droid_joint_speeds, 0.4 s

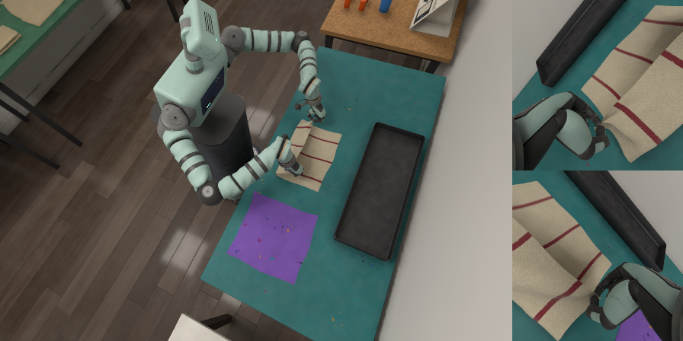R joints 79 53 -55 101 101 -109 95, 554 -142 61, -32 0 -95, 95 2 -32, 0, tips 15 32 91, 16 42 91, 6 38 53. L joints 77 52 -53 105 100 -113 103, 537 136 54, -32 0 -95, -95 -2 32, 0, tips 15 -31 91, 16 -42 92, 6 -38 53. Torso joints 156. Base. Camera 732 -574 1117, -27 33 -91, 89 45 -10

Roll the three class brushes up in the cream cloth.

[-0.07, -0.24, -0.03, -0.51, -0.06, 0.11, -0.35, 1.00, 0.000, 0.000, 0.000, 0.000, 0.000, 0.000, 0.000, 0.000, 0.000, -0.06, -0.21, -0.01, -0.50, -0.05, 0.13, -0.38, 1.00, 0.000, 0.000, 0.000, 0.000, 0.000, 0.000, 0.000, 0.000, 0.000, 0.000, 0.000, 0.000, 0.000]
